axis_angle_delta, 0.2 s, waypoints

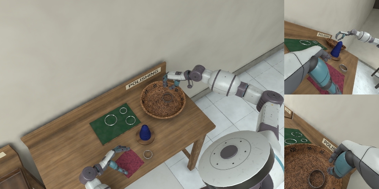R 788 -378 113, 19 23 -95, 89 36 27, 17, tips 21 39 153, 29 77 154, 6 77 155. L 571 152 46, -51 -68 -53, -75 65 -11, 119, tips 21 14 152, 30 -130 154, 6 -130 155. Base. Camera -5 421 1619, 46 -34 -82, -63 -78 -4

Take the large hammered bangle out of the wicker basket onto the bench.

right position: 0.1 0.9 -1.6; rotation: -0.76 0.63 -0.14 3.7; gripper: 1.7; thumb: 0.0 0.0 0.0; index: 0.0 0.0 0.0; middle: 0.0 0.0 0.0
left position: 0.0 0.0 0.0; gripper: 11.9; thumb: 0.0 0.0 0.0; index: 0.0 0.0 0.0; middle: 0.0 0.0 0.0
base: 0.0 0.0 0.0
